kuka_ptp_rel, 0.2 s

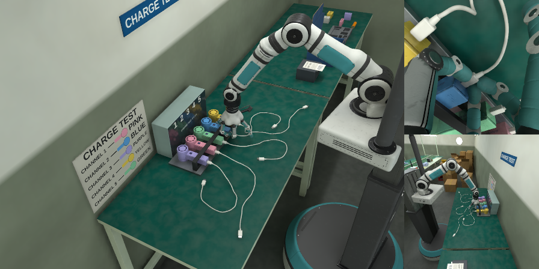R joints -19 53 94 0 31 -83, 597 186 38, 3 1 -100, -22 98 0, 11, tips 0 -13 133, 89 -29 145, 10 11 133, -4 12 132, -100 -32 140. Torso joints 759. Base. Camera -249 1256 1218, 53 -54 -65, -75 -65 -7

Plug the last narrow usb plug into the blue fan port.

PTP_REL {A1 0.00, A2 -0.10, A3 0.16, A4 0.00, A5 -0.08, A6 0.00}
GRIP(13.5)
SET_thumb({thumb_x 0.0, thumb_y -3.0, thumb_z 1.4})
SET_middle({middle_x 1.8, middle_y 2.8, middle_z 1.3})
SET_ring({ring_x -0.6, ring_y 2.0, ring_z 0.6})
